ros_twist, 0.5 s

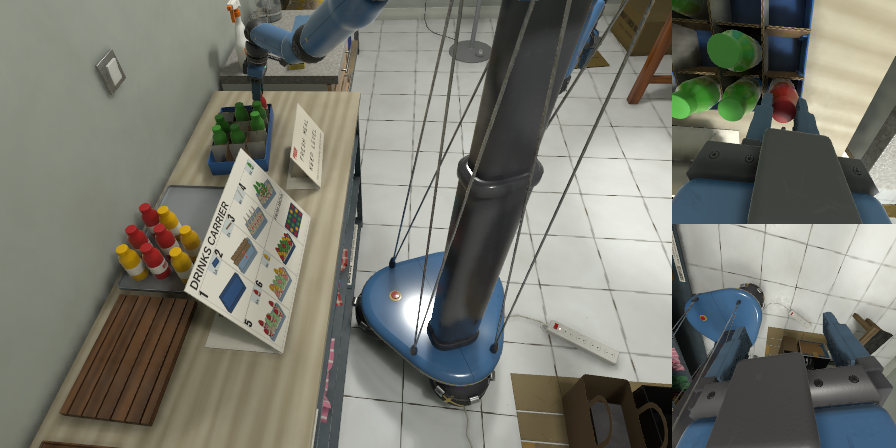R 321 -495 974, 0 0 -100, 0 -100 0, 94. L 633 478 920, 7 19 -98, 94 -34 0, 29. Base. Camera -736 491 1761, 64 -11 -76, -25 -96 -7

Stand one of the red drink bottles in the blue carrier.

right_twist: {linear: {x: 0.000, y: 0.000, z: 0.000}, angular: {x: 0.00, y: 0.00, z: 0.00}}
right_gripper: {position: 0.094}
left_twist: {linear: {x: 0.000, y: 0.000, z: -0.004}, angular: {x: 0.00, y: 0.00, z: 0.00}}
left_gripper: {position: 0.044}
cmd_vel: {linear: {x: 0.000, y: 0.000}, angular: {z: 0.000}}
